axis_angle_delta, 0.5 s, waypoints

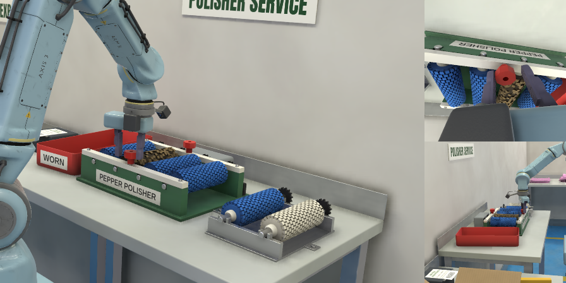R 434 57 100, 0 0 -100, -36 93 0, 41. Camera -361 -811 404, 75 62 -22, 65 -76 7

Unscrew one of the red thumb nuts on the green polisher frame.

position: 0.1 0.0 0.0; gripper: 0.1
